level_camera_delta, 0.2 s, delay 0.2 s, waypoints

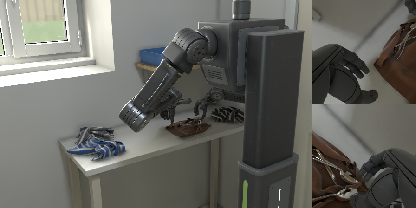R 212 563 1661, -8 98 17, -53 -19 83, 33, tips 12 16 104, 20 62 105, 5 62 105, -9 34 55, -18 33 50. L 53 533 1518, 4 98 19, 24 17 -95, 30, tips 13 -18 104, 18 -61 105, 3 -61 105, -11 -61 102, -23 -62 92. Base. Camera 1420, -1 29 96, 100 3 0

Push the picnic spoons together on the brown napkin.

R507496499499500500501t500499500i500499500m500500500r500500500l501500499 L500500500t500500500i500500500m500500500r500500500l500500500 B500500500
